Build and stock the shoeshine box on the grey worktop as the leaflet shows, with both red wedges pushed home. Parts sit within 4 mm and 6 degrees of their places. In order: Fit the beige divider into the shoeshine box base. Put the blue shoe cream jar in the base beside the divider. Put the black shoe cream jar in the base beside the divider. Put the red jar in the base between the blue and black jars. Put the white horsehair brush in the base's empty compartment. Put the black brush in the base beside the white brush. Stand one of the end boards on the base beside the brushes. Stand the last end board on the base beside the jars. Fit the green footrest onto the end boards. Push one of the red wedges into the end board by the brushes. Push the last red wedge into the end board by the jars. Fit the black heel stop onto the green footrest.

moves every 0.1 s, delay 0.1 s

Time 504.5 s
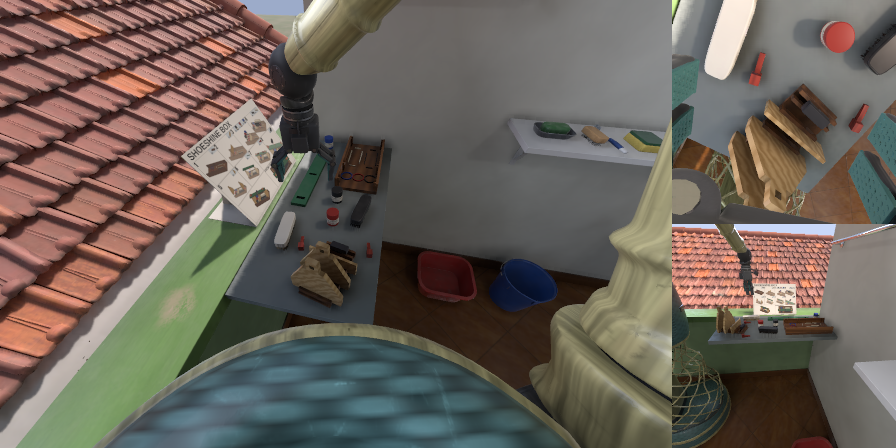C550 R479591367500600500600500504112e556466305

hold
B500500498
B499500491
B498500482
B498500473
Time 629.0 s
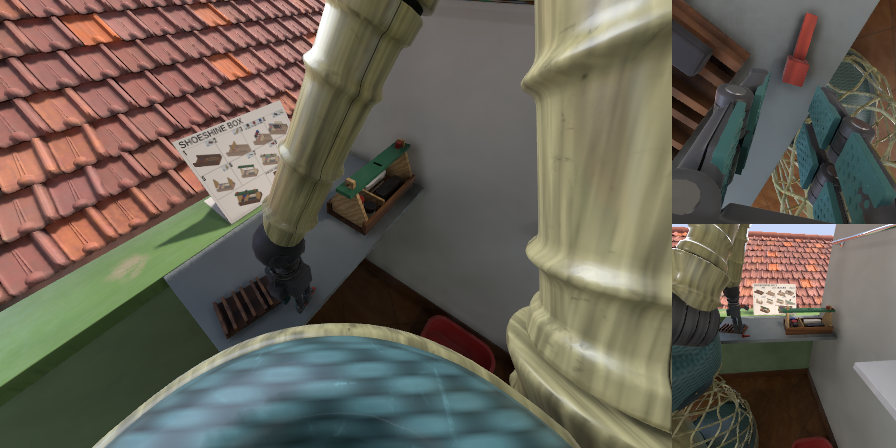C550 R474638305500600500587500450032e528471310

R501524500500499500500
R500519500e476509501
R500513500e488508505
R501506500e496505506
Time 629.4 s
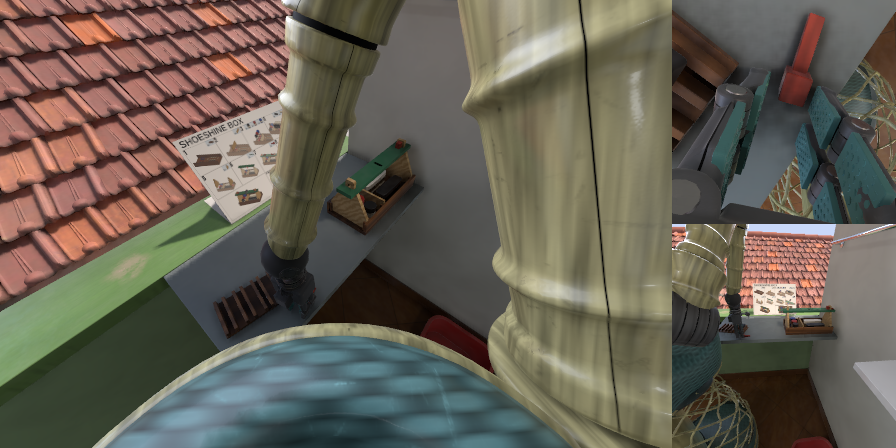C550 R475647305500600500587500451032e516475310

Re502503505
R500500500
hold
R500500500500500500477
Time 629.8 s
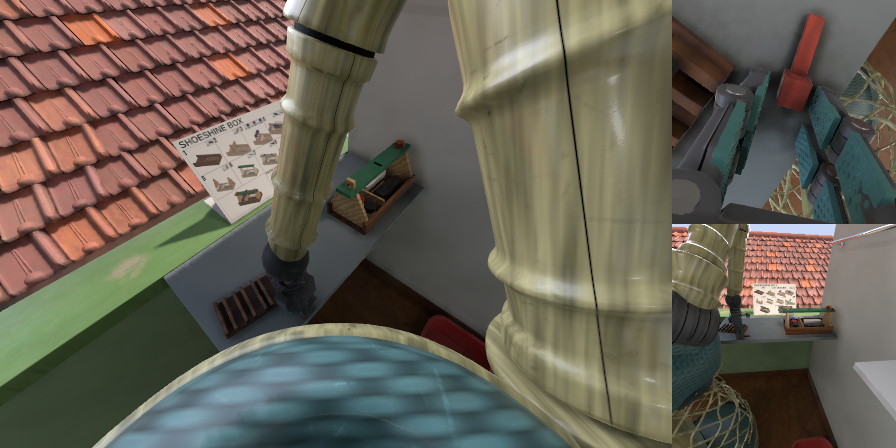C550 R475648305500600500587500451032e515477312

hold
hold
hold
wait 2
R500489500
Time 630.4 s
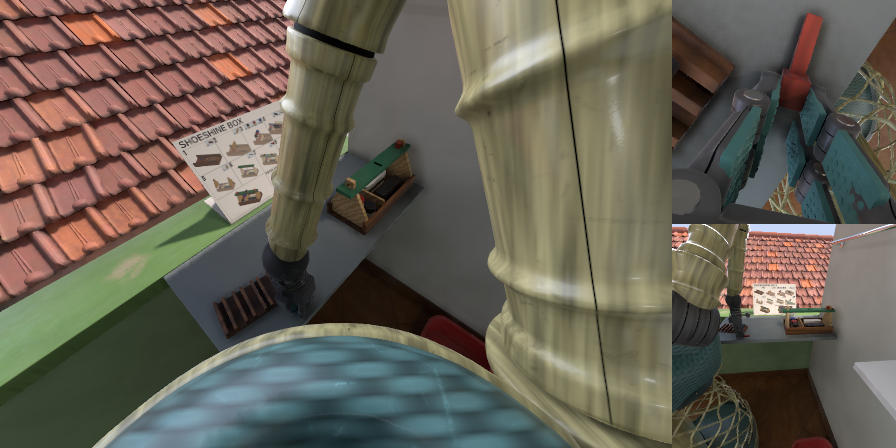C550 R475648305500600500587500451017e515477312

R500477501
R503464504500496500500
R506457509500492500500
R509458519500484500500e569492503
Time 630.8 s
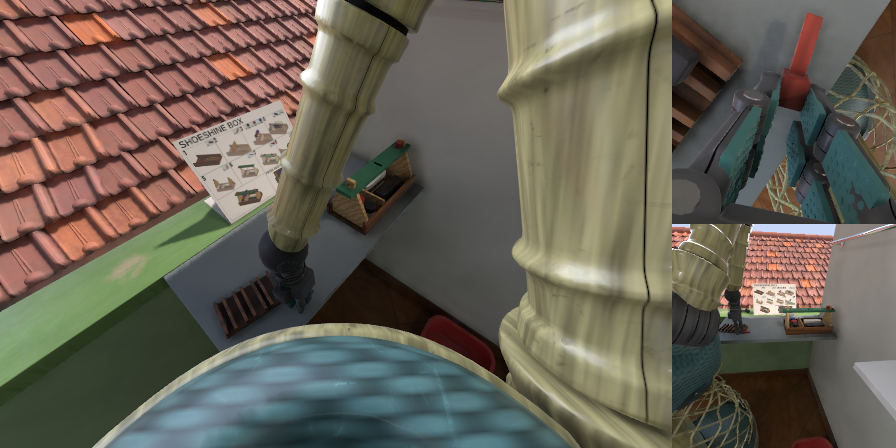C550 R475639306500600500589500454017e529473313

R513463529499475500500e565499504
R516471534499470499500e567511515
R518479536500468499500e564521522
R518483537501467499500e559526520
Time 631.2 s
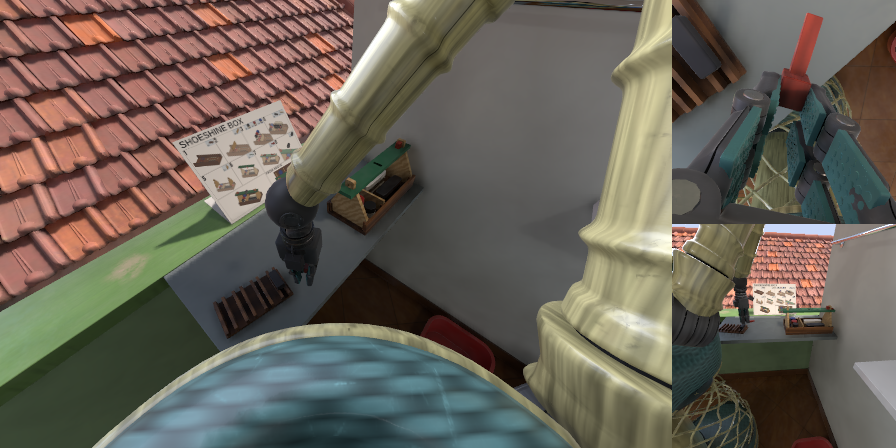C549 R481622317500600499599500486017e560474317

R517484537501467500500
R517484536501467499500
R518483537501467499500e545525511
R518483537500467499500e542527509
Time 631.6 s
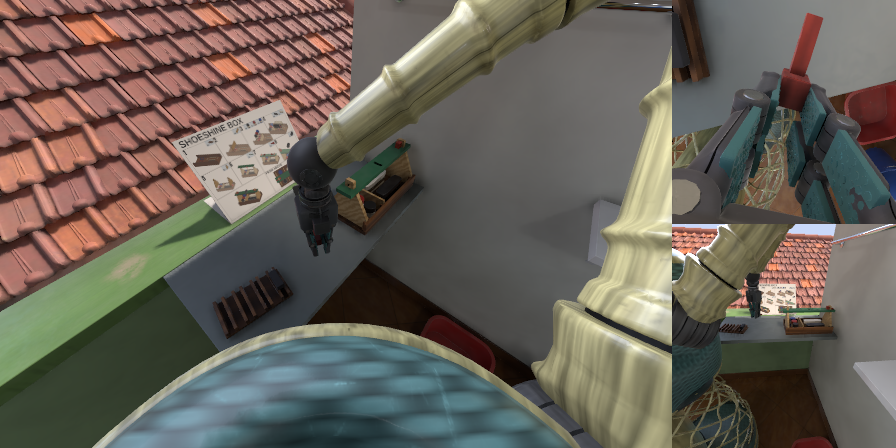C550 R488614333500600500593500536017e585485323

R518484537500467499500e537526507
R517484536501468500500e532524505
R517484536501468500500e529522504
R517484535500467499500e525521503
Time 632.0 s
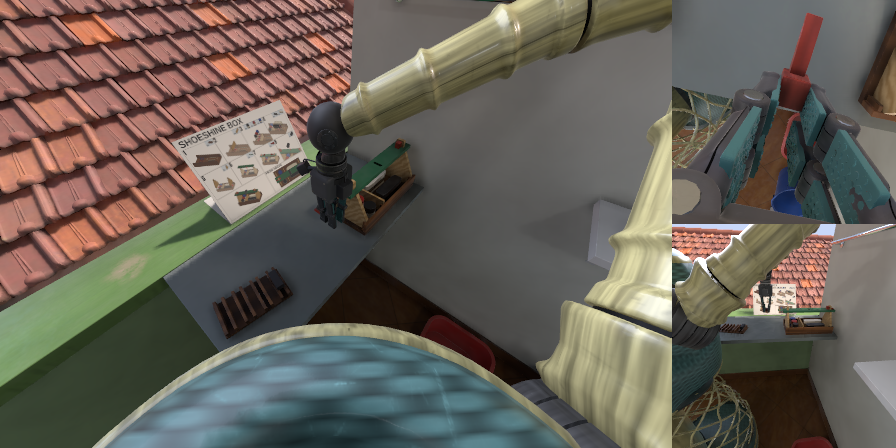C550 R496607349500600500565500576017e603497326

R517484536500467499500e522520503
R517483536501467500500e520519502
R517483536501468500500e517518502
R517483536501467500500e514517503
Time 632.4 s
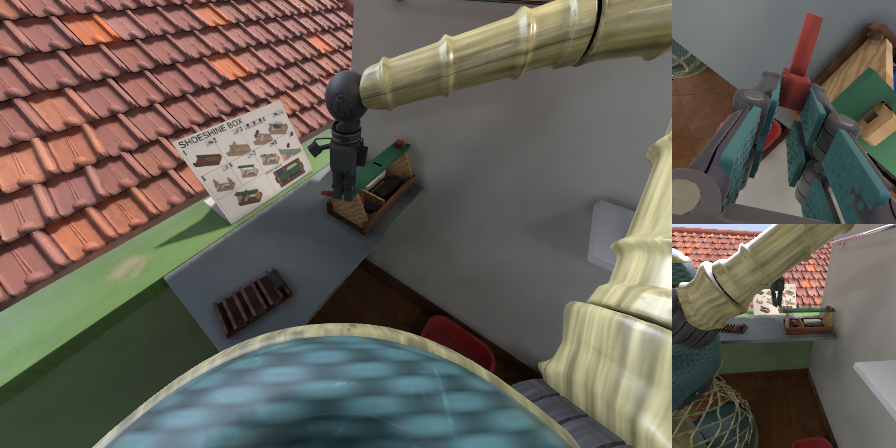C550 R504599364500600499520501598017e613506327

R517484536500467499500e511516504
R517483536500468499500e509515504
R517484535501468500500e508515504
R517487535501468500500e506513504
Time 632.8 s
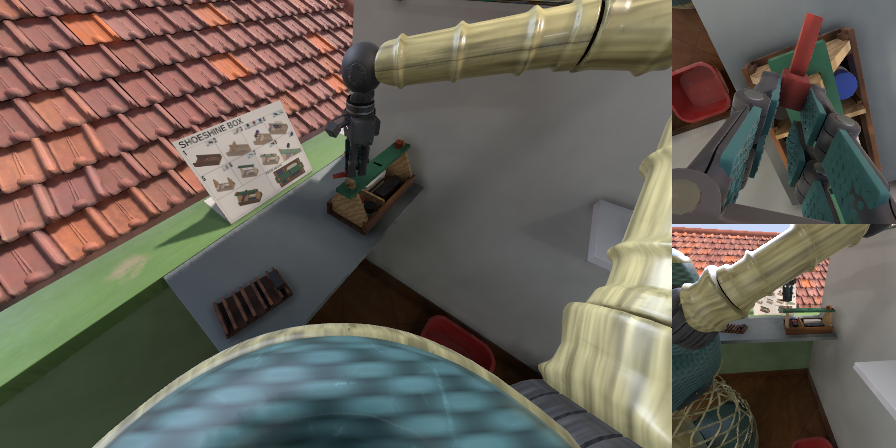C550 R512592381500600499471501596017e619514329

R516493534501469500500e504514506
R513505529501473500500e503516508
R511519522500479499500e502518509
R506533513500487499500e501518509
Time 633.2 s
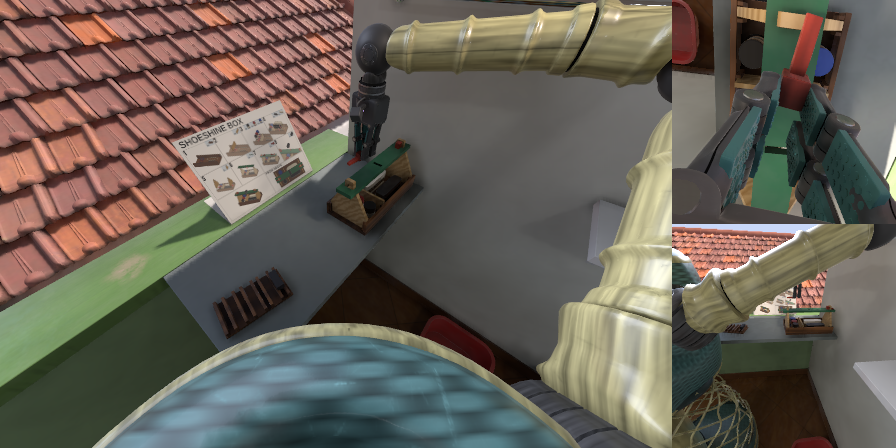C550 R519589395500600500431500573017e621520331

R501541505501495500500e501517508
R499535500501499500500e501514506
R500522499
R500510499
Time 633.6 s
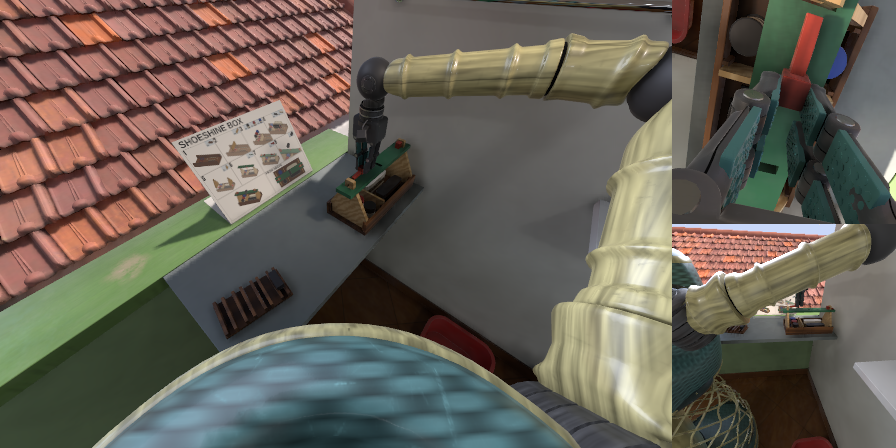C550 R521604399500600500423500564017e622528335

hold
hold
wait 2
R499500499
R498501498
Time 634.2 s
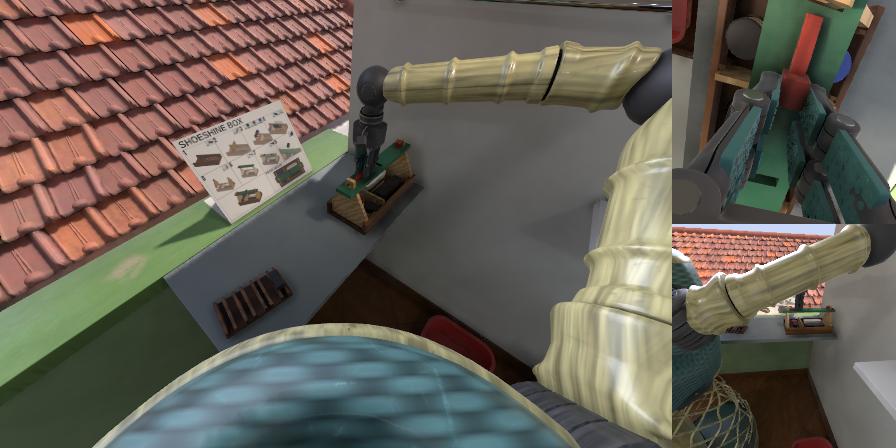C550 R521607399500600500423500564017e622529335

R497501497
R497501496
R497500495
R496500495
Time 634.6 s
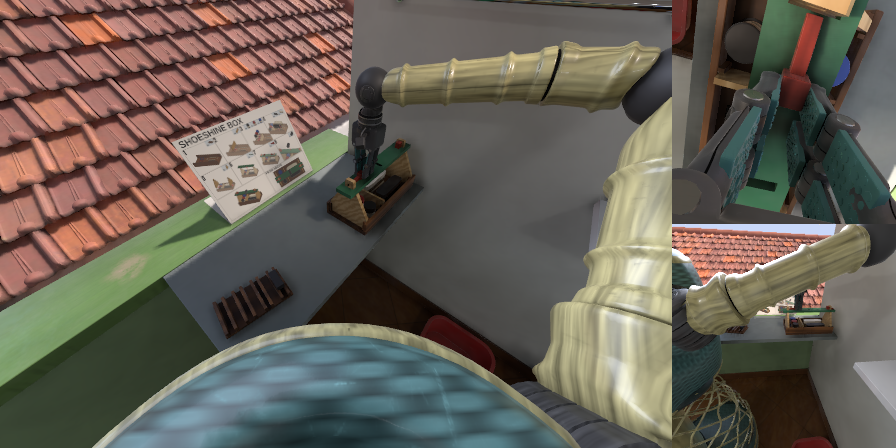C550 R520607398500600500424500564017e621528335

R496500496
R496500496
R496500496
R496500496
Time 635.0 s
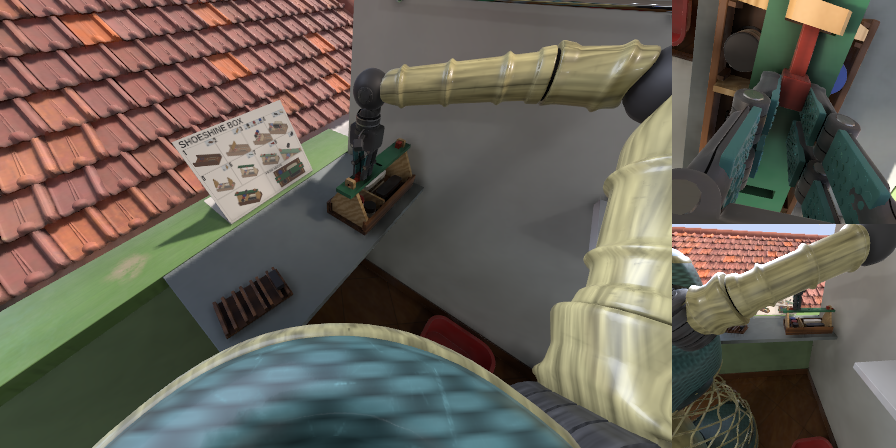C550 R519607396500600500423500564017e621528336

R496500496
R496500496
R496500496
R496500495
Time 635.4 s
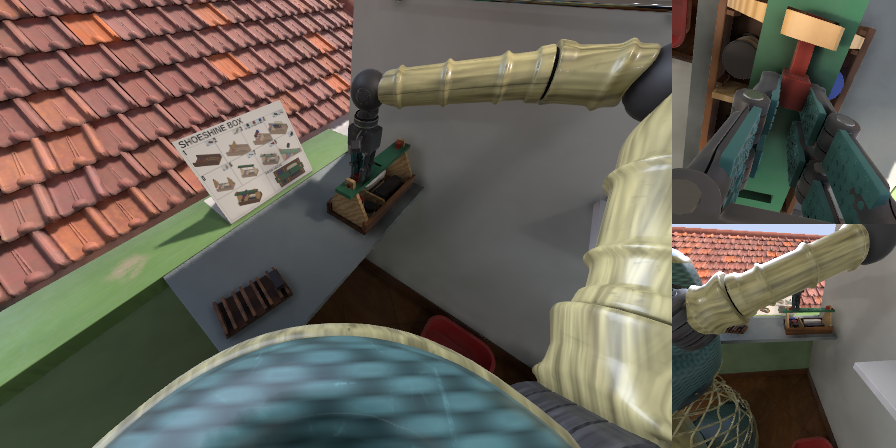C550 R517607394500600500423500564017e620527336

R496500495
R495501494
R499500499500500500500
hold
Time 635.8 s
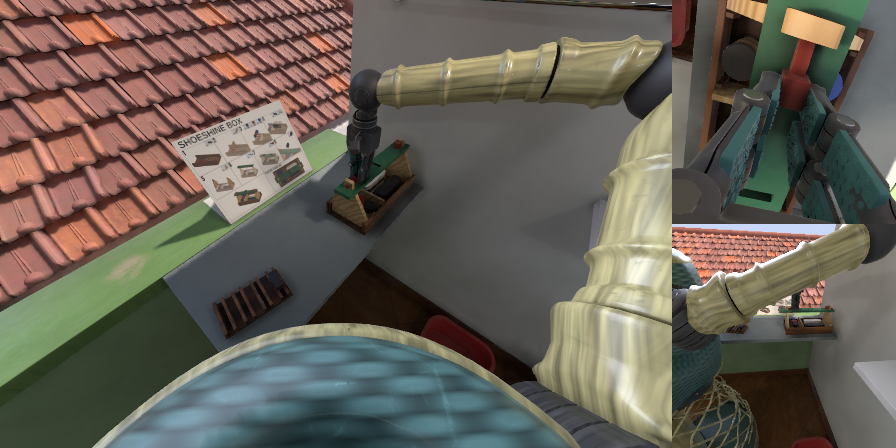C550 R516607393501600501424500565017e619526335

hold
hold
hold
hold
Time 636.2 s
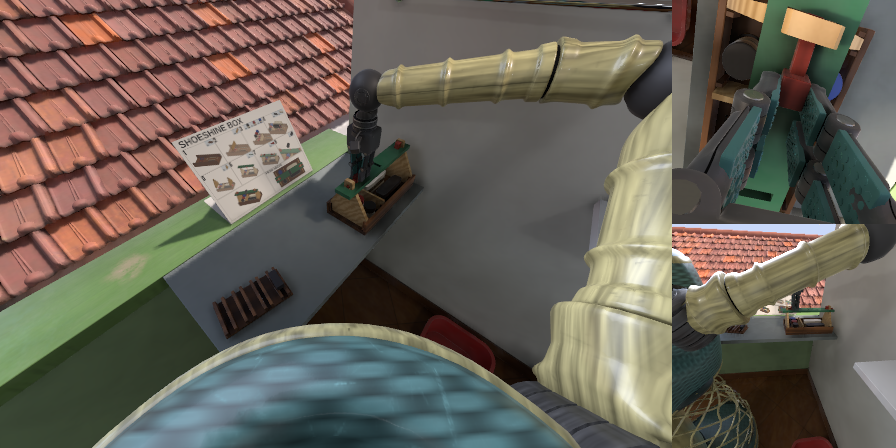C550 R517607394501600501423500564017e620526335

R498501499499500501500
R498501498
R497501497
R496501495
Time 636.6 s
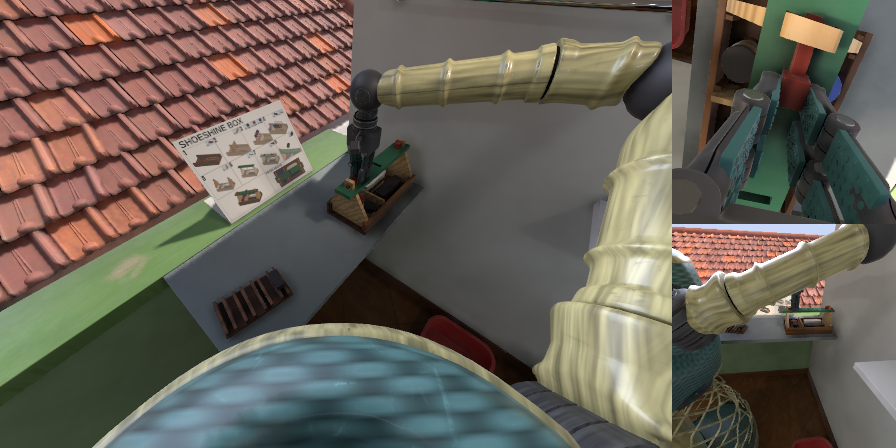C550 R517607393500600500423500564017e620527336

R495501495
R495501495
R496501495499500500500
R496501495
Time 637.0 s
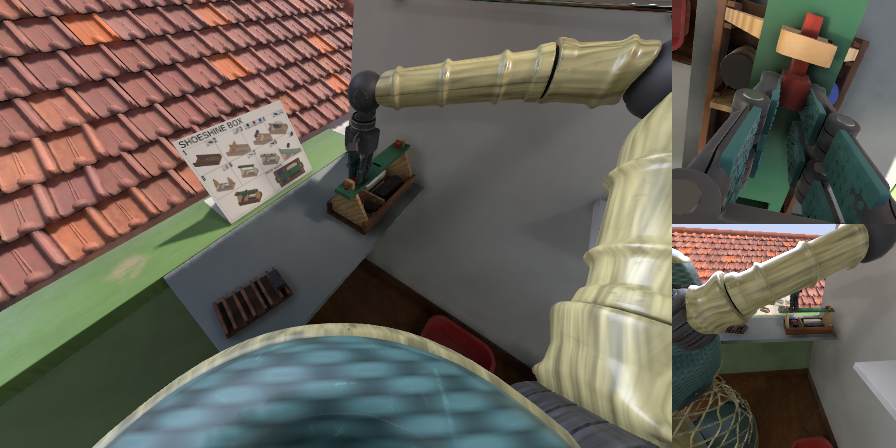C550 R515607391500600500423500564017e619526336

R495501495
R495501495
R495502495
R496502495
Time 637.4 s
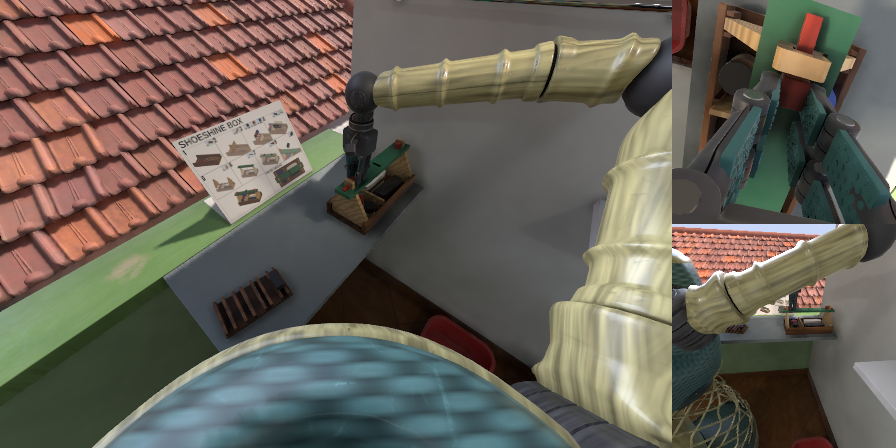C550 R514607390500600500423500564017e619525336

R496502495499500501500
hold
R496502495
hold
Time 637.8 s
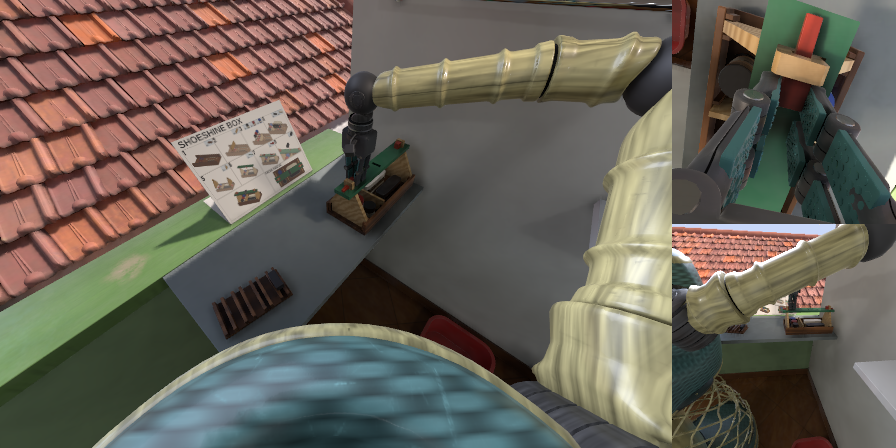C550 R513607389499600500423500564017e618525335

hold
R499502499
R502502502
R502502502
R501501502500501500515
hold
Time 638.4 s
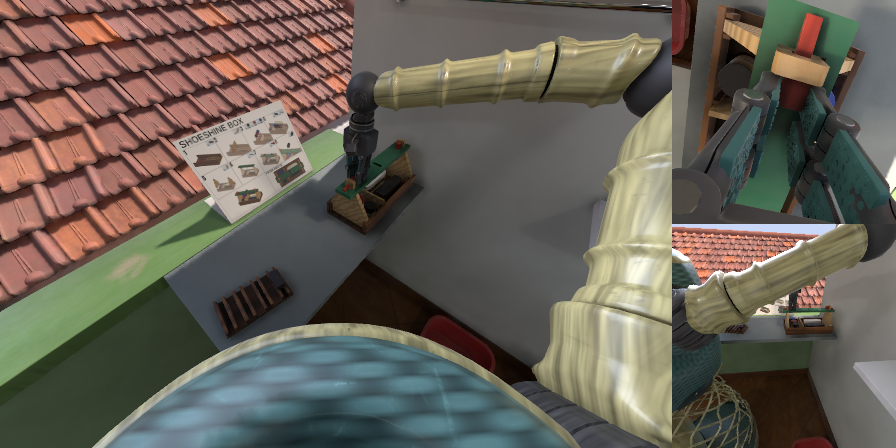C549 R514608390499600499423500564017e619526336

R500500500500500500500
hold
hold
hold
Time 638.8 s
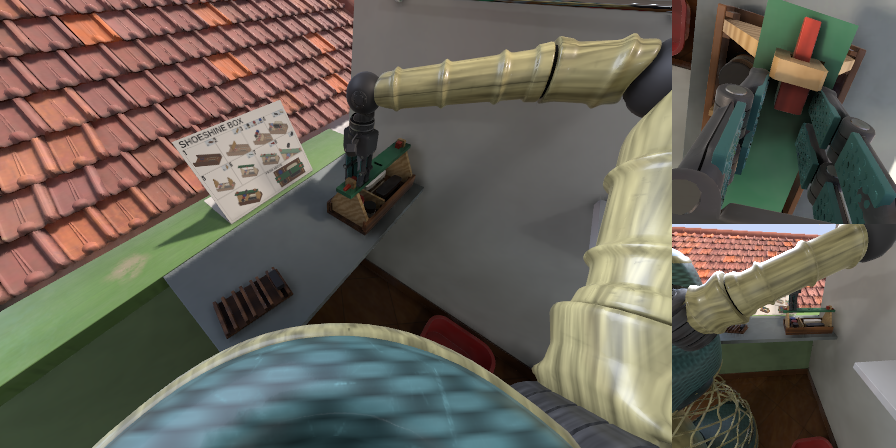C550 R514608390499600499424500565032e619526336

hold
hold
R500491500e501500499
R499482499e501495497
R494477493500504500500e498489496
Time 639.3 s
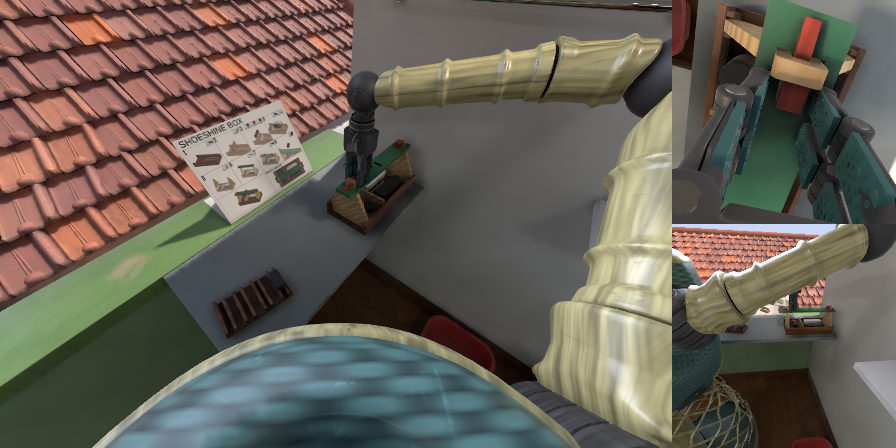C550 R514606390499600499424500565032e620526335

R488477486500510500500e494485496
R479484475500518500500e489481496
R470493465500526500500e483479498
R466500460500530500500e478478500
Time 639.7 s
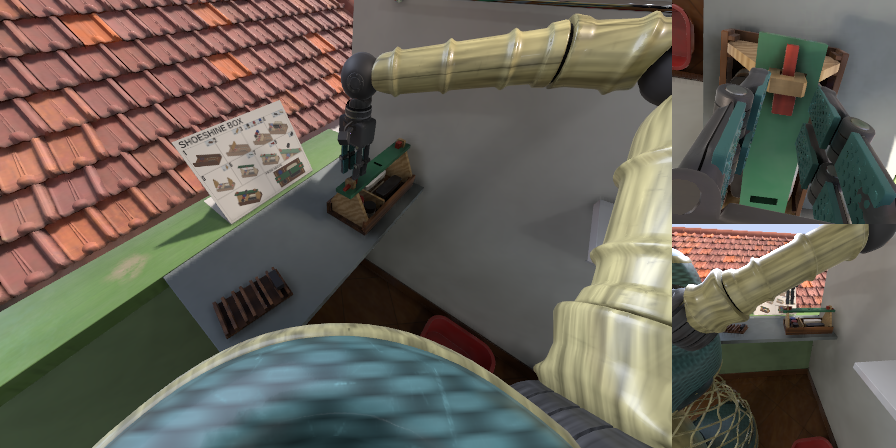C550 R509598384499600499435500576032e617519334

R465504458500531500518e475477501
R465508458499531501500
R465509458499531501500
R465511458500531500500e464475500
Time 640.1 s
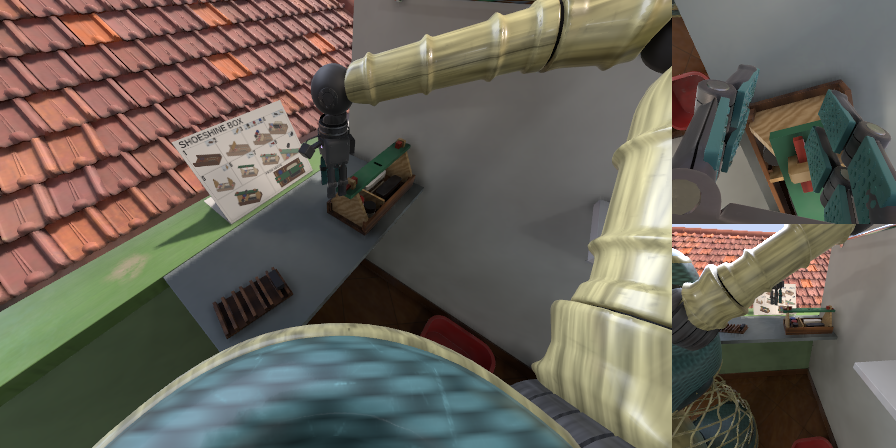C550 R494599366499600500476500597050e606509334

R464511458500531500500e461476500
R465512458499531501500e458476498
R466513458499531501500e455475496
R466516459500530501500e450476495
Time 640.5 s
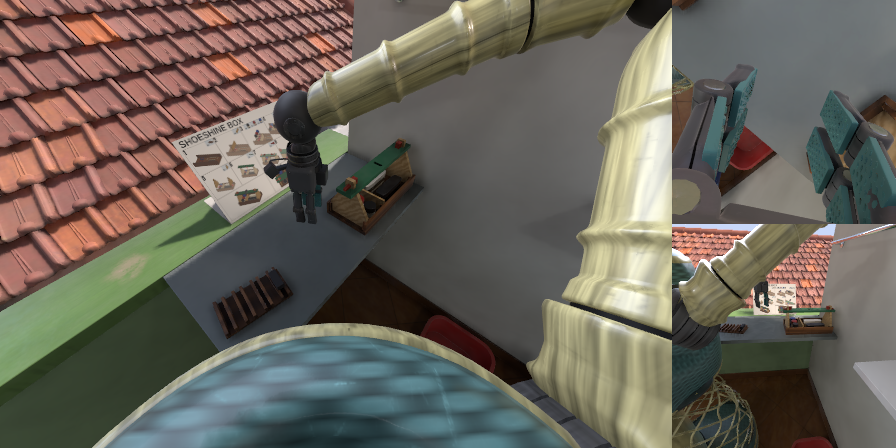C550 R479605347499600500523500597050e588497333

R466519461500529501500e446478493
R468523462499528501500e444481493
R471527465499526501500e442485492
R477532473500520501500e446492495
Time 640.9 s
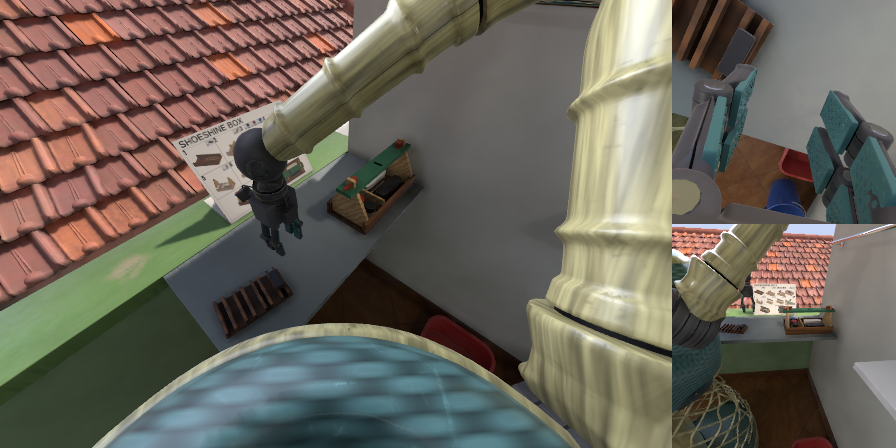C550 R465613330500600501563500578050e564487331

R483533481500514501500
R491527489499508501500
R496519496500504501500
R499510499
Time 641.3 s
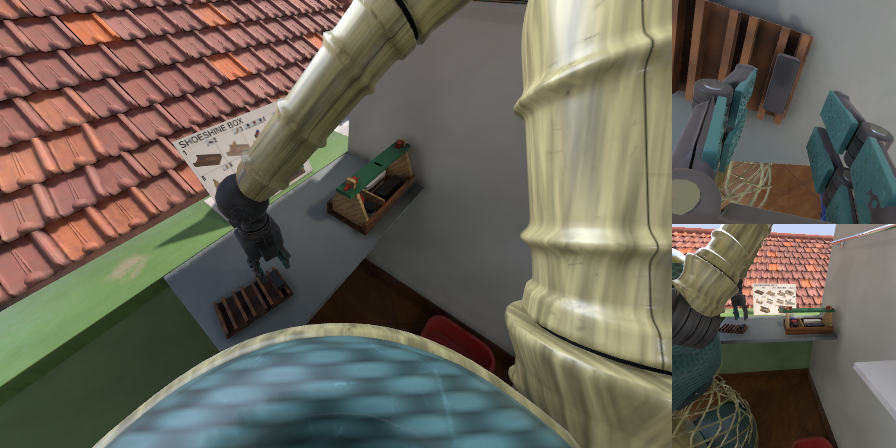C550 R457627321500600501579500561050e544485329

hold
hold
hold
R500508500499498500500
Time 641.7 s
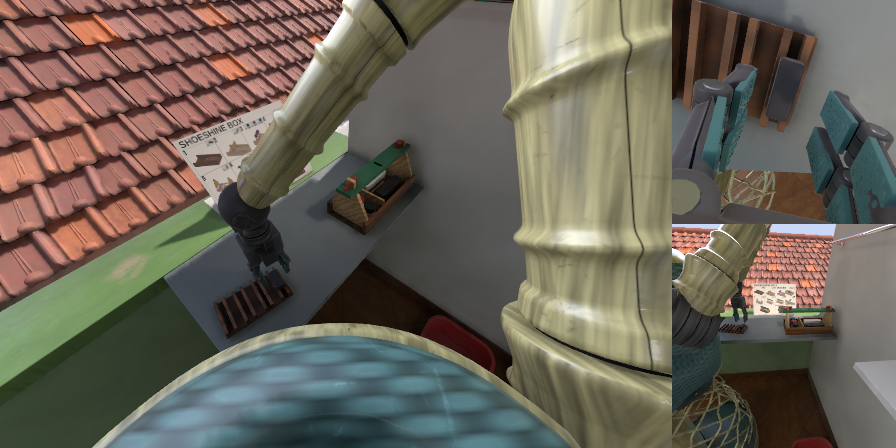C550 R457629321499600501580500560050e541485329

R499517500499497499500e492513511
R499523501
R499524501500499500500
R500518500
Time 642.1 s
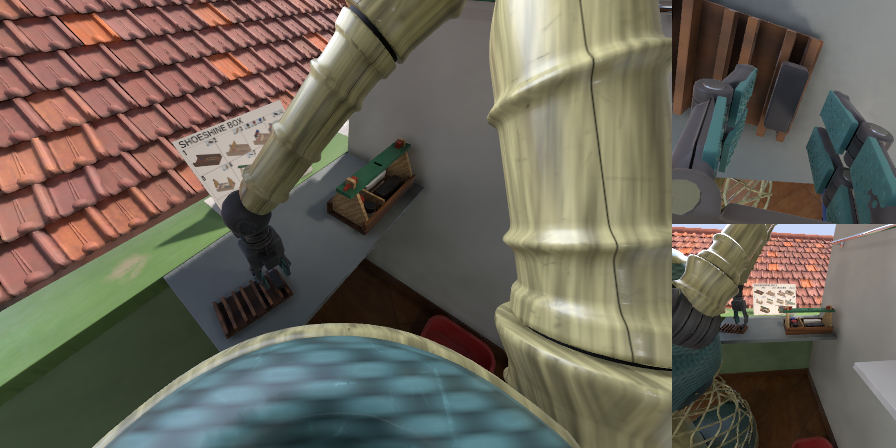C550 R457636321500600500578500562050e538489332

R500511500500500500500
R500506500
R500502500
hold
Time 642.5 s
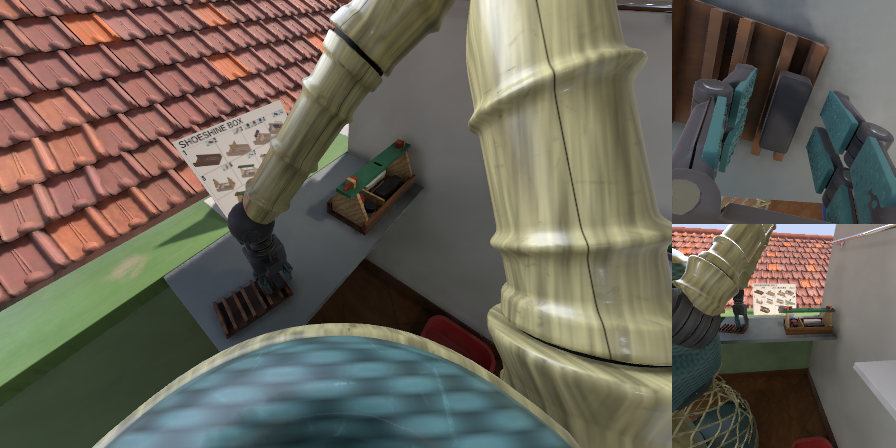C550 R457641321500600500578500562050e533491333

R500499499500500500463
hold
hold
hold
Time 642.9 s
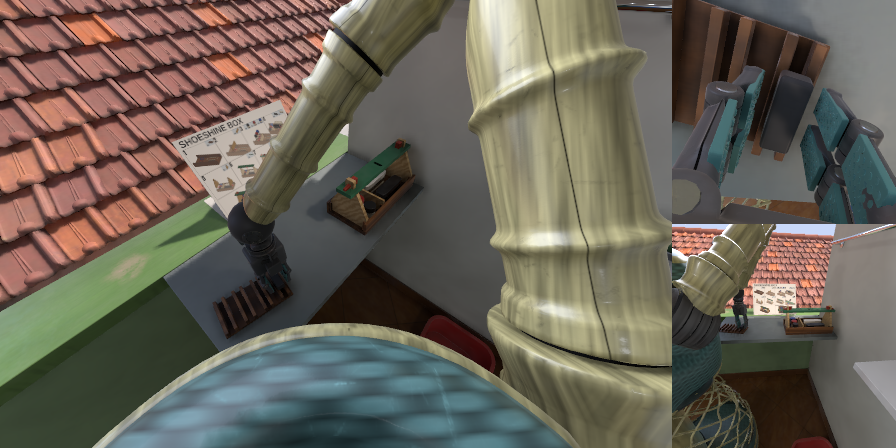C550 R457641321500600500578500562029e533491333

R500501500
hold
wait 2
R500492500
R500481500e516494498
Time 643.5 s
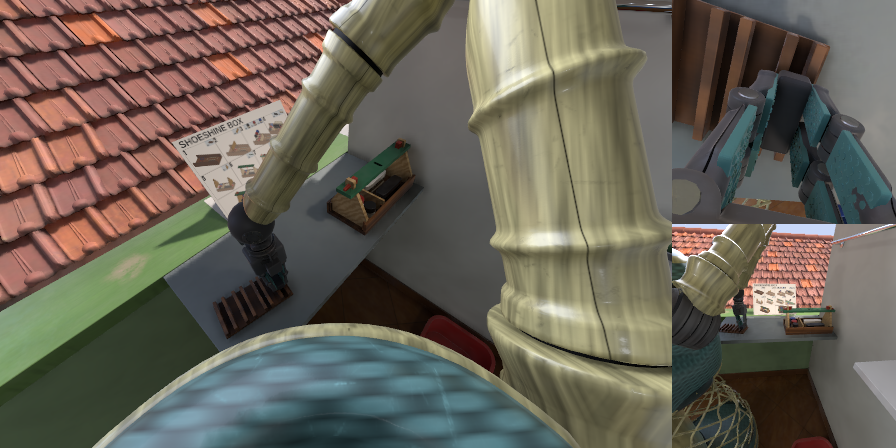C550 R457641321500600500578500562021e533491333

R501466501e528490495
R503455504e536486492
R506450508e542486491
R509451512499499500500e544490492
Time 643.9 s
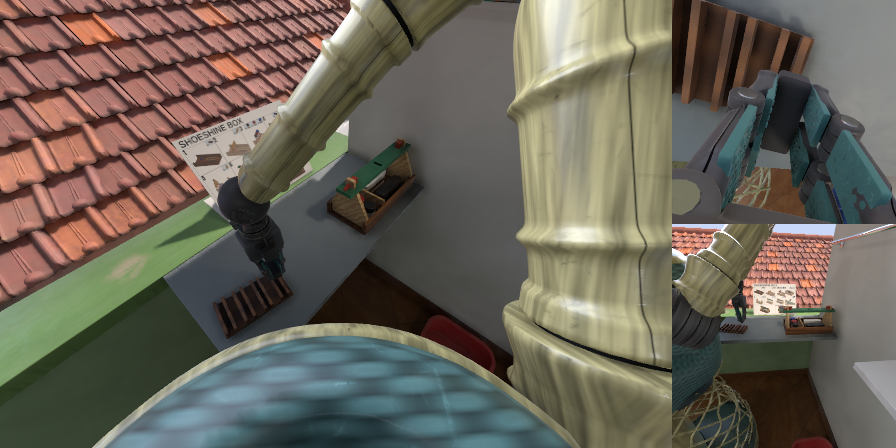C550 R457625322499600500578500562021e544487331

R514454518499498500500e547494493
R518458523499498500500e548498495
R523464529e547503497
R526471534499499501500
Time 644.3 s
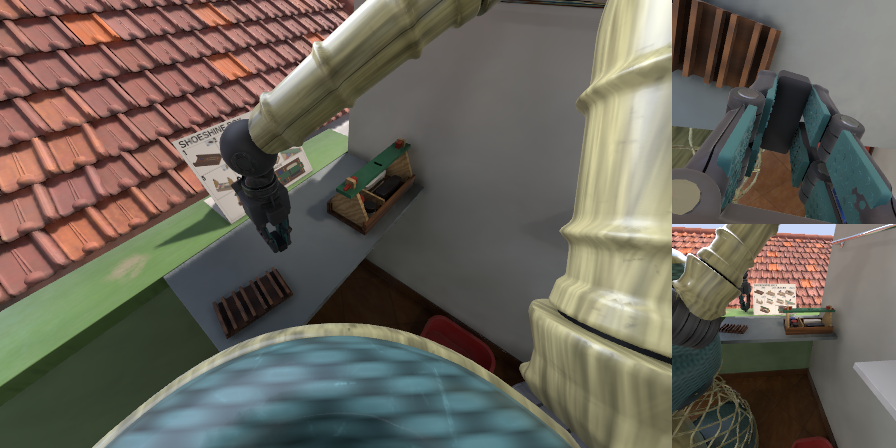C550 R464605330499600499577502564021e564483327

R529479537499498501500
R530485539499497500500
R531490540499497500500e537517504
R531494541499498500500e535519505
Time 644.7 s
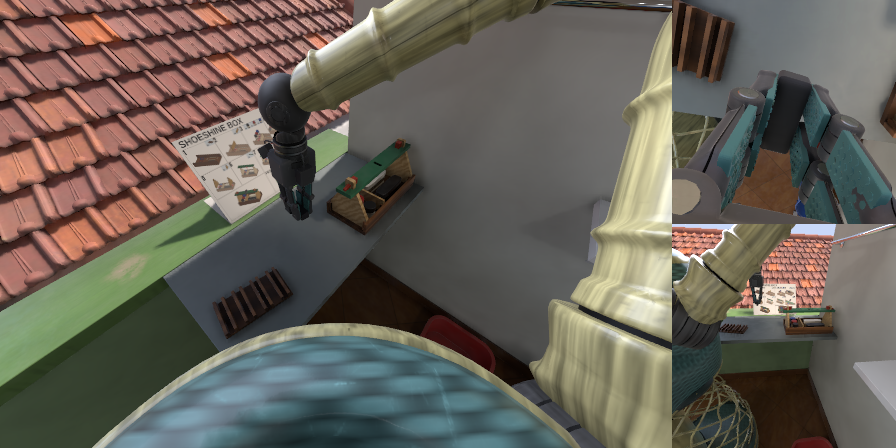C550 R477596347497600497574504567021e584487326

R532497542499498501500e531518503
R532497542499497501500e529517502
R532496541499497501500e526517502
R531496541e523517502
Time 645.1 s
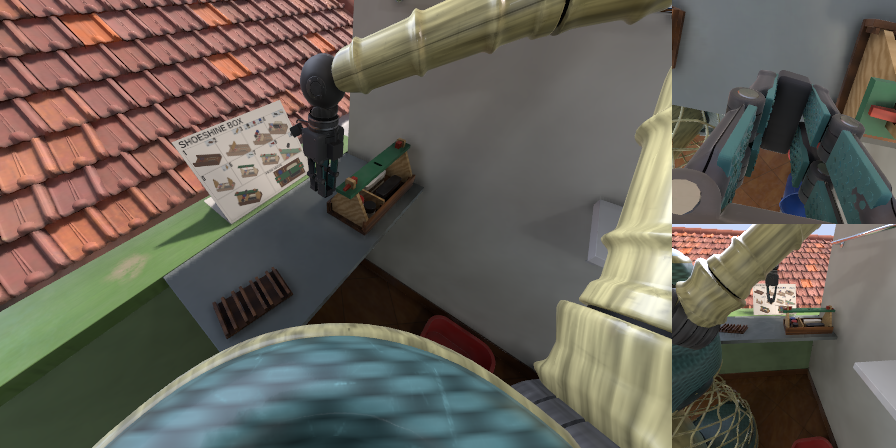C550 R491594365495600494571507570021e599496328

R531497541500498500500
R531496541499497501500
R532496541499498501500e517516502
R532497541500498501500e514516503
